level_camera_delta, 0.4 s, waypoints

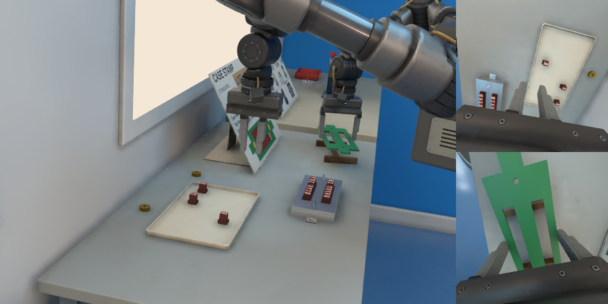R 373 488 1733, 0 100 0, -100 0 1, 91. L 77 379 1203, 0 100 1, -97 0 26, 23. Camera 561, 2 31 95, 100 -7 0

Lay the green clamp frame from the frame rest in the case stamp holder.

R457494354500511500494 L500500500
